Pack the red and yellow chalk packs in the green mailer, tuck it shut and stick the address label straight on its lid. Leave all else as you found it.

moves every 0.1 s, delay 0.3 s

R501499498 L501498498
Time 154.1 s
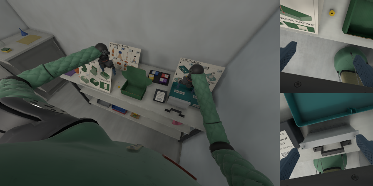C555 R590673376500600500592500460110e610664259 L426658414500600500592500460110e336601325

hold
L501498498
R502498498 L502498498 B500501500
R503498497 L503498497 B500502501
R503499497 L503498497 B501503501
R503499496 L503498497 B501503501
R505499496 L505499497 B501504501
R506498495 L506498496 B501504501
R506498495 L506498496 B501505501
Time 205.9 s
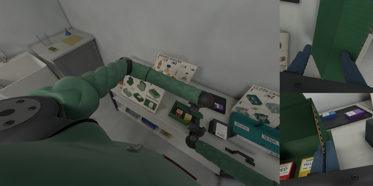C555 R614703324555521581582502443002e657634195 L591672335519594529448534422057e468608376

L499520499
L500519502
R500498501 L501519505
L503518508
L504516510500500500495
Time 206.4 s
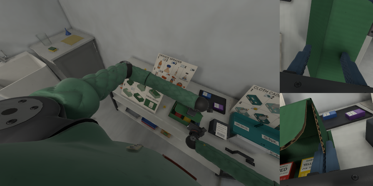C555 R614703324555521581582503443002e658634195 L590682334519594528448534422057e468614374

L503511508497500502500
L501506505494500504488e506499499
L501503504493500504500e506498499
L500503503493500504500e506500498
L500503501496500502497
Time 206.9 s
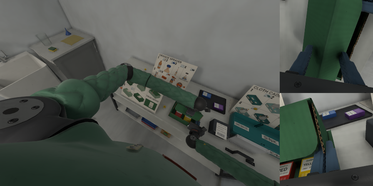C555 R615703324556522580582502443002e658634196 L593689337516596525447530420047e469617372

L499503501
L499502500499499500500
hold
hold
R498498499500499501512
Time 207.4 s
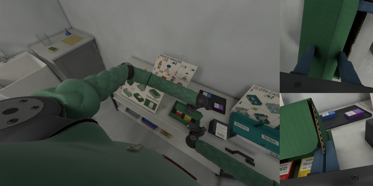C555 R615703324556522580582502442002e658635196 L593690338512598518446521419044e470616372

hold
hold
R499499499
L499499500500500500500
R499498500
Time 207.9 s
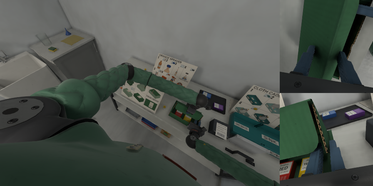C555 R614703324555522580582503443014e658634196 L593690338512598517446521418044e470616372

hold
hold
hold
R486494480 L498501500501500499500
R475489463500500499503 L498504499502500498497
R476487460498499498500e502494484 L496509497506499495496
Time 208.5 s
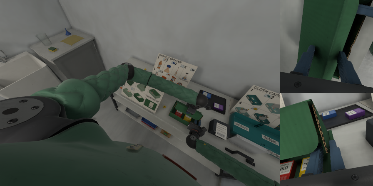C555 R614703324555522580582503443014e658634195 L593690338511598517446521419044e470616372

R483488465497498496513e506490488 L495512495511499492500
R495490475494496492500 L494515494514500490500
R507492485490493490510 L494515494515500490500
R513492490489492489500 L495516495515500490500
R513492489489491488510 L495516495514500491500
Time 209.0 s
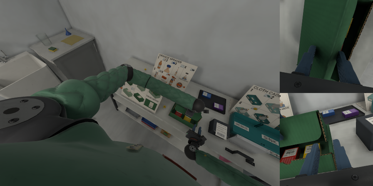C555 R605698307554523581584497445027e659631188 L592694337520593530449536422041e469618372

R512493489488492488500 L495513495509500494500
R512492489488492488510 L495509496502500499505
R512492488488491489500 L495505496494499504500e503498500
R513493488489492489510 L495502496487499508508
R513492488489492488500 L496500496484500510500
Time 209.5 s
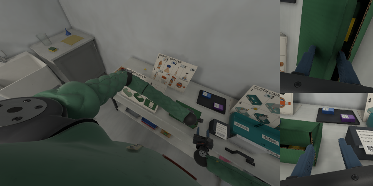C555 R612694301547530583587468462056e666618182 L590702335533581549455559433041e466625368

R513493488488492488508 L496500496484500510503
R513493489488492489500 L495500495484500510500
R512494489489492489500 L495501494484500510506
R514497489489491488500 L495502494484500510500
R515500489488491488500 L495504494485500510500
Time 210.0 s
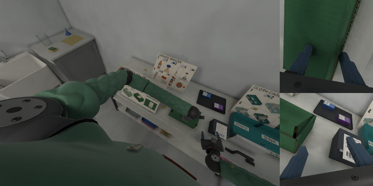C555 R620691295542539582581443486075e672603177 L589703332519594528448534421054e466624369

R516501490488492489500 L495507494485500510500
R517501490488492489500 L496509495487500509500
R516501490489492488500 L497508497492500506500
R516501490489492488500 L497504498496499502503
R516501490488492489500 L498497499499497500500
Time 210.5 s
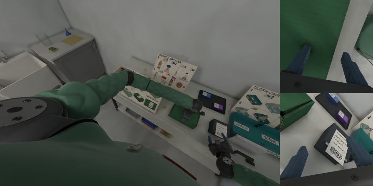C555 R628691289538548579567427513075e675590172 L587706330500600500445500417060e468625368

R516501490488492489500 L498489500500494499505e502497501
R517501490488492488500 L499482500501488498500
R516501490489492489500 L499479500502484497504
R513501492491493491500 L498483499502483497500
R510500493492494492500 L497487499501482497505
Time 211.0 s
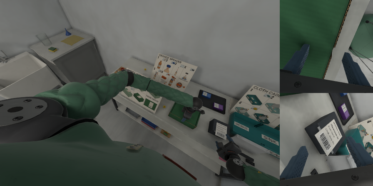C555 R638693284538557573546420539075e676581168 L586705329498600495451494413065e468626367

R505499496 L496490499501482496500
L496490499502482496505
R499499499 L496490499502482497500
L496491499502483497505
L496490500502482496500e496506497
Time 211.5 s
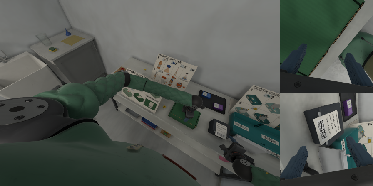C555 R644693281538561569531421553075e676575166 L585698329506600498483499402079e462628367

L496490499501482496503
L496491499501483497500
L495491499502482497503
L495491500502482497500
L495492499502482497500
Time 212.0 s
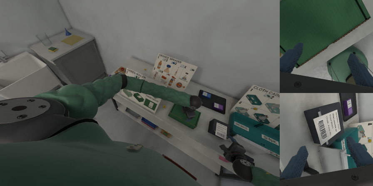C555 R644693281538561569531421553075e676575166 L584693329512599504517502401087e457631366

L495491500502482496500
L494491499502482496505
L494492499502482497500e500508494
L495491500502482497503e501507494
L495491499501483496500e501509492
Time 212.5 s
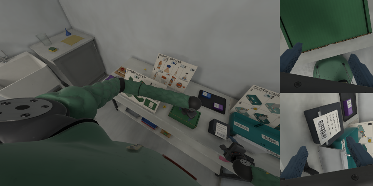C555 R644693281538561569531421553075e676575166 L582689329515598512550503413095e454637362

L494492499501482497500e501510491
L494491500502482497500
L495491499502484497500
L496495499501490498500
L498497500501497499503
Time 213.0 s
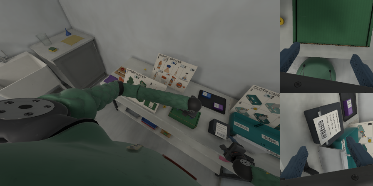C555 R644693281538561569531421553075e677575166 L579684329515597520576501435098e451642358

hold
hold
L499499499500500500500
hold
hold
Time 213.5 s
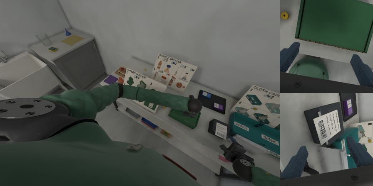C555 R644693281538561569531421553075e677575166 L579683329515596523584500445101e451645356

hold
hold
hold
R498498499
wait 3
R500506503506500495485 L491501509498507502477
R501514506513500492469e499527514 L483502519497514503460
R500517508516500491500e498533517 L479503525496517504460
R501515508516500491473 L479503524495518504460
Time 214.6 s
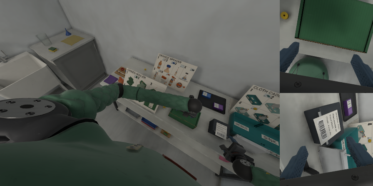C555 R644693281538561569531421553075e677575166 L579683329515596523584500445101e451645356

R501516507516500491500 L480503523495517504460
R501515507515500491495 L481501521496516504471
R502512509511500493500 L487500513498511502500
R505509511507500496500 L493500506499505501500
R508507514
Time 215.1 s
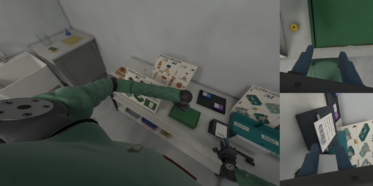C555 R646702285546534582517406529029e675592173 L569685341513598512563501423037e439636363

R508505516501500499500
R504502510 L499498500
hold
R498498499
R498498499500500500476
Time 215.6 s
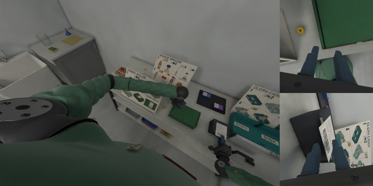C555 R649708292548520585510402518024e673602178 L566686345512599508555500416030e435633366

hold
hold
hold
hold
hold
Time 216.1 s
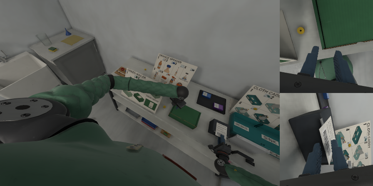C555 R650708293548520585510402518009e673603179 L566686345512599508555500416030e436633366

hold
hold
hold
R499495500494500503500
R500486501491500505500
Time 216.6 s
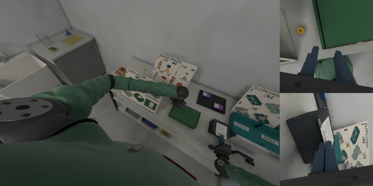C555 R650708293548518586509402516000e673603179 L566686345512599508555500416030e436633366

R499477500491500505500
R498472498492500504500
R497466495495500502500
R496464493498500501500
R496477495
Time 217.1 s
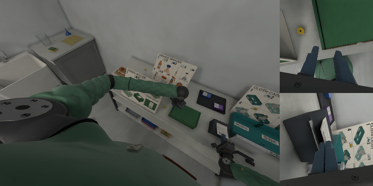C555 R650701293547530583515405526000e674596176 L566686345512599508555500416030e435633365

hold
hold
hold
R499498499
hold
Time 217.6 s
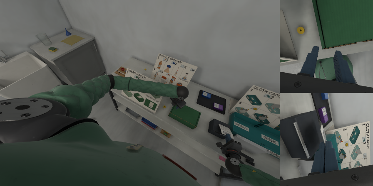C555 R649690291546534582517406530000e676585171 L566686345512599508555500416030e436633366

hold
R498497499
hold
hold
hold
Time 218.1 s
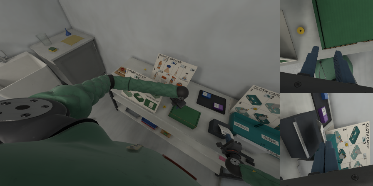C555 R649690291546534582517406529000e676585171 L566686345512599508555500416030e435633366

R484499512e500514513
R468499524501501499500e499528525
R461499530501502499500
R463499530501502499500
R462499530
R463498528501501499500
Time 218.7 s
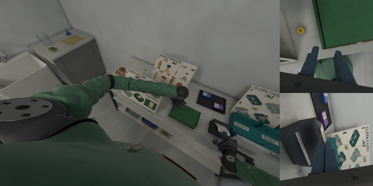C555 R642690296547533582516406529000e676591176 L566686345512599508555500416030e435633366

R463499528501502499500e490536533
R463500528501502500500e489535535 Le505498502
R463499529502502500500e486535535
R464499528502501499500e484533534
R464501525501501499500e483531532
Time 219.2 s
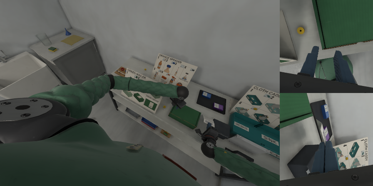C555 R622690312550531581516405527000e672610191 L566686345512599508555500416030e436633365

R465502522502501499500e482530530
R465503520502500498500e481529528
R469503517502500498500e482525525
R481501509
R493500503 L499499499
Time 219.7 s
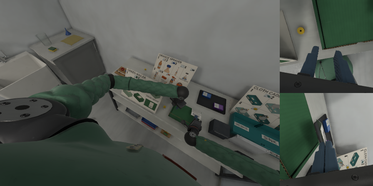C555 R603691327552528581516404523000e663628207 L566686344512599508555500416030e436632366

R499499499
hold
hold
hold
R499499500
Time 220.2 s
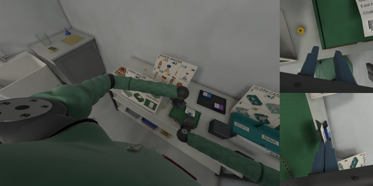C555 R595693332553526581514403522000e658635213 L566686344512599508555500416030e437633365

R499500501
hold
hold
hold
R498506498 L515500501498494502500
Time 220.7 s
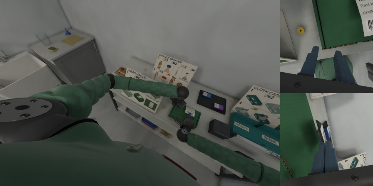C555 R595693332552526581514403522000e658635214 L566686344512599508555500416030e436633365

R498513497 L532503503497487503500
R498516497 L540504503497484504500
R498514497 L539504503497484504500
R495512496 L538503504496484503500e546504490
R495511495 L536505503497485503500
R496509496 L533509502498488502500
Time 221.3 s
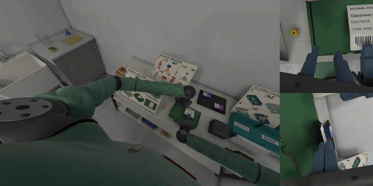C555 R595698331553526581514403522000e657637213 L578687345507600506567500426030e450636363

R497507498e498501504 L532516500498492501500
R498504499e500499505 L527524499499496501500
L521529498
L510528498
L504523499501500499500
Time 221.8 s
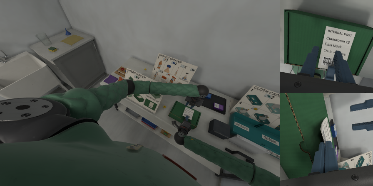C555 R593704330552526581514403522000e654640213 L598693347500600500583500444030e471638356

L499518500
L498513499
L498506500
hold
hold
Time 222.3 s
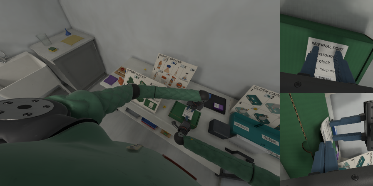C555 R593705330552526581514403522000e654640214 L604707347499600500584501446030e478642350

R499497499500500500510
R499496499
R498496499
R497495497
R492495490
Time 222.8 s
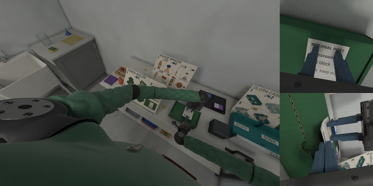C555 R594705330552526581514403522000e654640214 L604708347500600500584500446030e478643350

R487495481500500500506
R486494476
R487494472500500499514e501499490
R488493469e503497488
R492491465500500500517e505494483 L498502499
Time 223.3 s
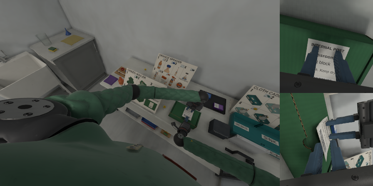C555 R591703326552526581514403522016e654640212 L604708347500600500584500446030e478643350

R508486463e514482475 L498496498
R525483462500500500513e522469469 L496491495
R529482466e522465470 L489492483e495501501
R523485472e517470476 L482498474e489505498
R512491483 L485505481
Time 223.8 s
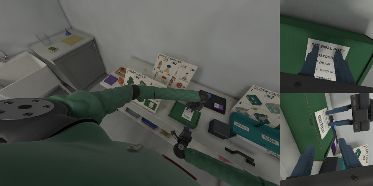C555 R588699308552526581514404522047e657636202 L604708347500600500584500446030e478642350

R502496495 L493509493
hold
R500499501 L499503501
hold
hold
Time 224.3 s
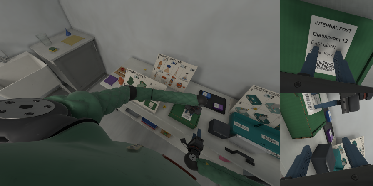C555 R598693297552526581514403522060e664624192 L599709339500600501584500446030e473645350

hold
L499502500
L498496499
L496490495
L489491484
L482498474
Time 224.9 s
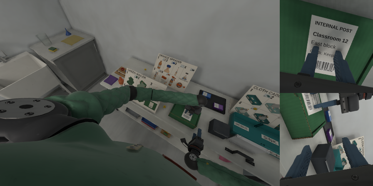C555 R599693297552526581514403522060e664624191 L599708339500600500584500446030e473645350

L485506480
L494509492e502502497
L499506499
L500503500
hold
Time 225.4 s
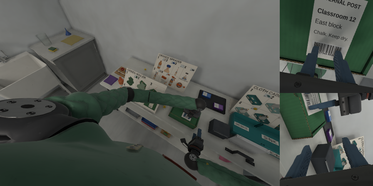C555 R599693297552526581514403522060e664624191 L594708331500600501584500446030e468648349

hold
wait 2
R498499500500500500513 L495485499504500497513
R498499500500500500526 L490468499509500494532
R498498499 L482459500511500493500
R498498498500500499535 L474460500511500493526e476489516
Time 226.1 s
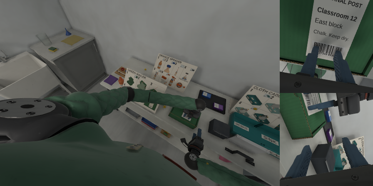C555 R599693297552526581514403522060e665624192 L594709331500600500584500446030e469648349

L467462503512500492500e469488517
L462464505512500492522e465489516
L459466505512500493500e462489514
L462468505511500493500e465489512
L477480503507500496500e480492507
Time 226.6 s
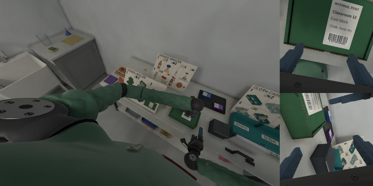C555 R598693297552526581514403522099e664624191 L583690332513597520584500446084e455643356

L492494501
hold
L500500500500500500500
hold
hold
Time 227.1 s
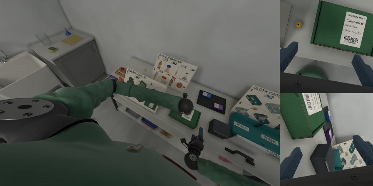C555 R599693297552526581514403522099e665624191 L569678334522591534584500445105e441639361

hold
R498498500 L498499499
R498498499 L498499499
hold
hold
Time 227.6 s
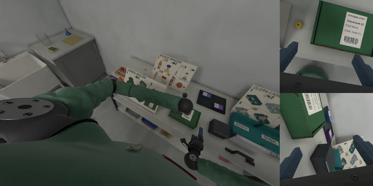C555 R599693297552526581514403522099e664624191 L569678334522591534584500445105e440639361

hold
hold
hold
hold
hold
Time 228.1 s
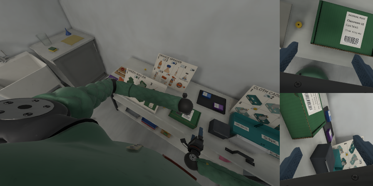C555 R599693297552526581514403522099e664624191 L569678334522591534584500445105e440639361

hold
hold
hold
hold
hold
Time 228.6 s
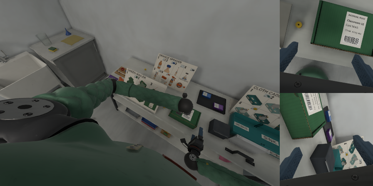C555 R599693297552526581514403522099e664624191 L569678334522591534584500445105e440639361

done
